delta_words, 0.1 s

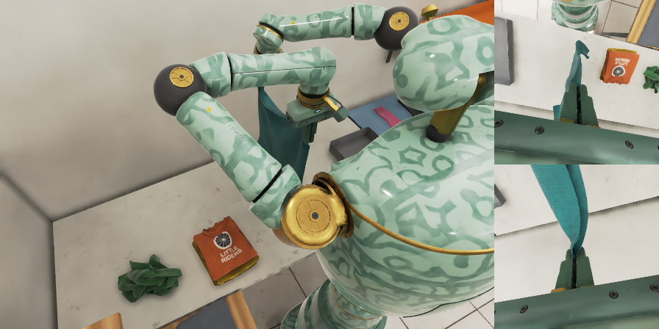R 5 581 845, -15 94 32, -91 0 -41, 3. L 121 582 592, 0 100 1, -91 0 -41, 3. Base. Camera 1914, -5 75 66, 100 6 0

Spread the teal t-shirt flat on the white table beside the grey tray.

R right 0 tipaway 0 close 3 L right 0 close 3 B503509524
